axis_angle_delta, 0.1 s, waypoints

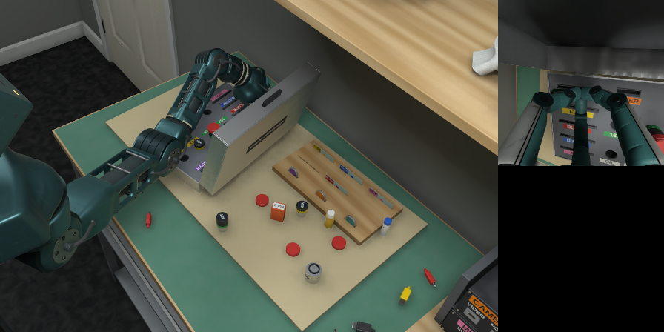R 706 256 940, 25 -8 -96, -94 22 -26, 0, tips 0 -8 152, 6 4 152, -8 5 152. Base. Camera 92 -593 1900, 38 55 -75, 83 -55 1

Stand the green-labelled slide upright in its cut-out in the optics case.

position: 0.0 0.1 -0.4; rotation: -0.96 -0.28 -0.10 0.5; gripper: 0.1; thumb: 0.0 0.7 -0.3; index: -1.1 -0.6 -0.7; middle: 1.1 -0.7 -0.6
base: 0.0 0.0 0.0
